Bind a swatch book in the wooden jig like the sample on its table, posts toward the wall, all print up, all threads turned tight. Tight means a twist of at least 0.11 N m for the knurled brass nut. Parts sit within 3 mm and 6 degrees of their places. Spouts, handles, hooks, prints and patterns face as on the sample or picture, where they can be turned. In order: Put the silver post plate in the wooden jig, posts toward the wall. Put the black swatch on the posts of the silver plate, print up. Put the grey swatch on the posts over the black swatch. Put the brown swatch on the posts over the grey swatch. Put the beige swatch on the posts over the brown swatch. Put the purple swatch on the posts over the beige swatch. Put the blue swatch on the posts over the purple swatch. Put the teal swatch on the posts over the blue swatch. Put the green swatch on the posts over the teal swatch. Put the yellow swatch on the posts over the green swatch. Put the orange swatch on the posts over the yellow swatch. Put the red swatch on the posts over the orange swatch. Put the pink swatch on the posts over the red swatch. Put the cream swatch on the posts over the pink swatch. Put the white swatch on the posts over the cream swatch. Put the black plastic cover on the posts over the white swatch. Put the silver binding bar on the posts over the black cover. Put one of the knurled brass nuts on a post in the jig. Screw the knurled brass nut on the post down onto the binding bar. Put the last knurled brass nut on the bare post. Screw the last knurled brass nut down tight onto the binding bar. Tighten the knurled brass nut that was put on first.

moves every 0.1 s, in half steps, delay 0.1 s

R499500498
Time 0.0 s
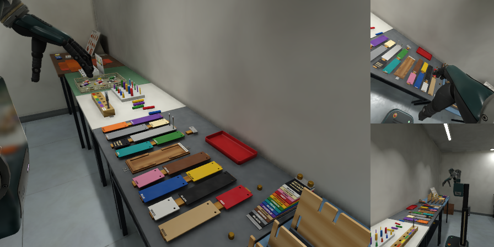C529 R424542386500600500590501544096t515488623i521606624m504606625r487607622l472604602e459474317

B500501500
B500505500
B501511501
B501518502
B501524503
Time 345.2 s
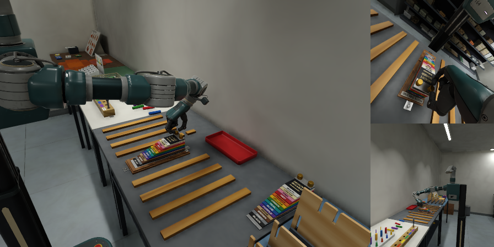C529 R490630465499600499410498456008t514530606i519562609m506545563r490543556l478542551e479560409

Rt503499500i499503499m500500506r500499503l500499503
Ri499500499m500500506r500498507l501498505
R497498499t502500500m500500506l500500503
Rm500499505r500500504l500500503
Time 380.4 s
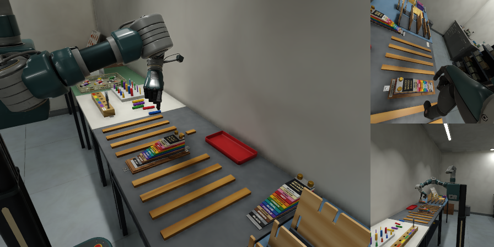C529 R473596462500600500501500400040t515509615i515584616m506544574r490540566l478539559e476523412

hold
hold
hold
hold
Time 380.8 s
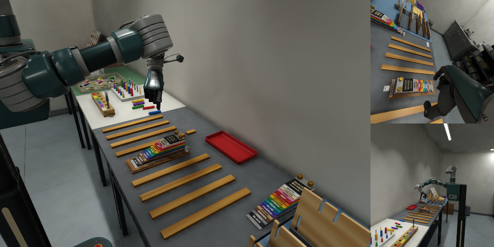C529 R473596462500600500501500400040t515509615i515584616m506544574r490540566l478539559e476523412

hold
hold
hold
hold
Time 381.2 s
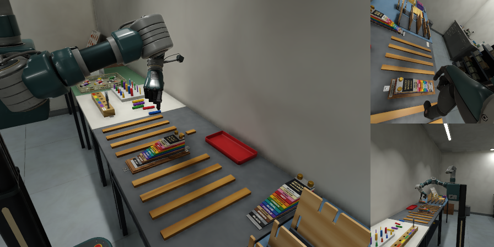C529 R473596462500600500501500400040t515509615i515584616m506544574r490540566l478539559e476523412

done
